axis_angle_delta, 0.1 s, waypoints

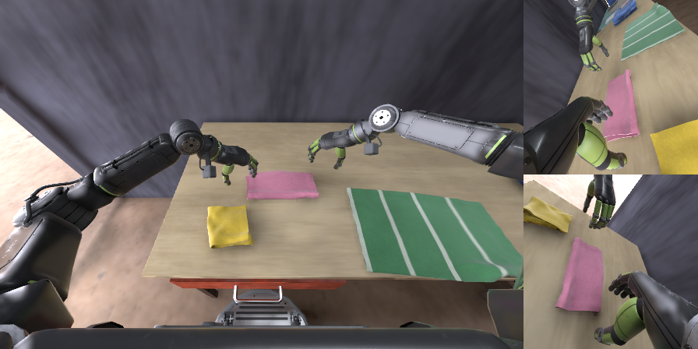R 542 -222 920, 4 0 -100, 43 90 2, 71, tips 15 4 124, 21 89 125, 4 90 125, -13 90 121, -28 92 108. L 471 68 919, 5 -1 -100, -42 91 -3, 70, tips 15 -4 124, 21 -90 125, 4 -89 126, -13 -90 122, -27 -90 109. Base. Head 0 49. Camera 101 -1 1357, 66 0 -75, 0 -100 0

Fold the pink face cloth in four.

right position: 0.7 1.1 -0.2; rotation: 0.01 0.12 0.99 4.1; gripper: 7.1; thumb: 0.0 0.0 0.0; index: 0.0 0.0 0.0; middle: 0.0 0.0 0.0; ring: 0.0 0.0 0.0; little: 0.0 0.0 0.0
left position: -0.6 -1.6 -0.2; rotation: -0.01 0.19 -0.98 3.9; gripper: 7.1; thumb: 0.0 0.0 0.0; index: 0.0 0.0 0.0; middle: 0.0 0.1 0.0; ring: 0.0 0.1 0.0; little: 0.0 -0.1 0.0
base: 0.1 0.0 0.0
head: 0.0 -0.3
